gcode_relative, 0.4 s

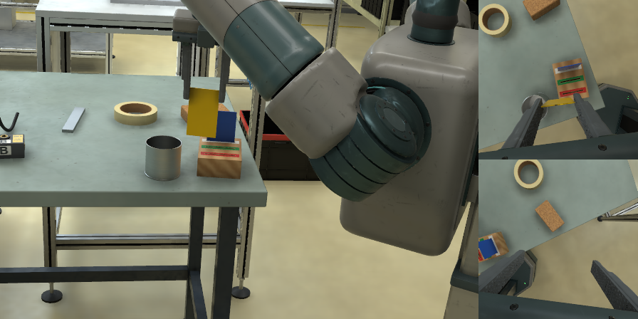R 549 -470 261, 0 0 -100, 0 -100 0, 128. L 496 -145 173, 9 -18 -98, -92 -39 -1, 59. Camera -125 1067 634, 37 -84 -40, -90 -43 8

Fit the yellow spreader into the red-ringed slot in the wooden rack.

T1 G91 G1 X0.6 Y0.2 Z-0.2
T2 G91 G1 X-19.5 Y-11.2 Z-29.9 A-1.8 B-0.4 C2.1 S48.9
